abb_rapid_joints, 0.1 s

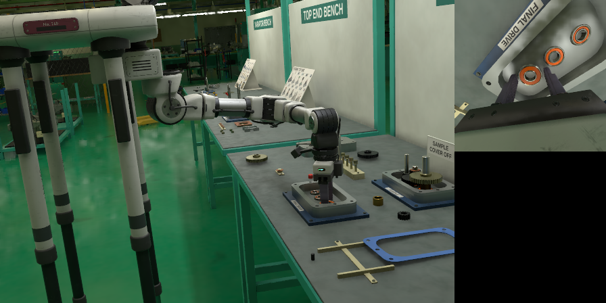R joints -16 81 90 104 98 92 122, 642 -295 848, 0 0 -100, 50 87 0, 54. Torso joints 636. Base. Camera 219 -1480 1309, 13 96 -23, 98 -15 -9
MoveAbsJ [-15.8,81.5,89.9,103.6,98.3,92.1,122.4], vmax, fine, tool0;
g_MoveTo 54.0;
Set_torso [636.0];
Set_base [0.0,0.0,0.0];

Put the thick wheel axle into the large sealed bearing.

MoveAbsJ [-16.1,83.0,88.2,104.1,96.4,93.3,122.4], vmax, fine, tool0;
g_MoveTo 54.2;
Set_base [0.1,0.1,0.0];
